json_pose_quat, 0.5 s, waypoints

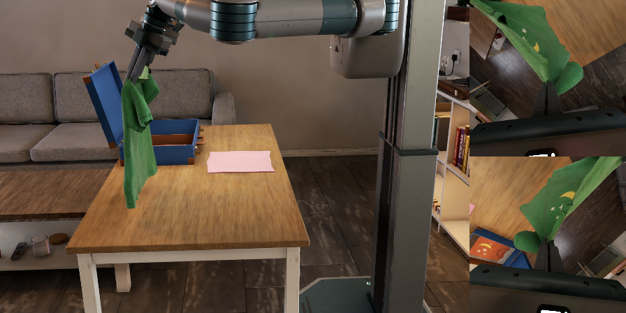R 755 -89 437, 46 3 -89, 74 54 40, 3. L 753 155 438, 46 -3 -89, -75 53 -40, 3. Base. Camera 472 1636 701, -1 -95 -32, -100 2 -2
{"right": {"position": [0.755, -0.089, 0.437], "rotation": [0.199, 0.465, 0.853, 0.126], "gripper": 0.003}, "left": {"position": [0.753, 0.155, 0.438], "rotation": [0.199, -0.468, 0.852, -0.125], "gripper": 0.003}, "base": [0.000, 0.000, 0.000]}

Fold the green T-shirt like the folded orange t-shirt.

{"right": {"position": [0.779, -0.089, 0.433], "rotation": [0.195, 0.426, 0.878, 0.096], "gripper": 0.000}, "left": {"position": [0.777, 0.155, 0.434], "rotation": [0.194, -0.429, 0.877, -0.094], "gripper": 0.000}}
